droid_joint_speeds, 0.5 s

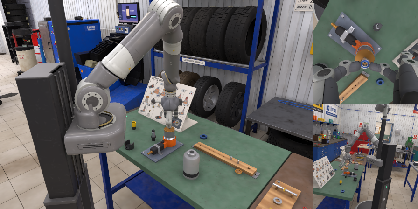R joints -8 42 41 120 -58 41 -5, 390 314 140, -2 1 -100, 23 97 1, 19, tips 0 -24 159, 30 101 174, 0 19 160, -30 97 176. Torso joints 919. Base. Camera 229 -784 752, 8 91 -40, 100 -9 -2

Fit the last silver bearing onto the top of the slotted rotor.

[-0.03, 0.03, -0.04, -0.01, -0.03, -0.04, 0.04, 0.97, 0.000, 0.000, 0.000, 0.000, 0.000, 0.000, 0.000, 0.000, 0.000, 0.000, 0.000, 0.000, 0.000, 0.000, 0.000, 0.000]
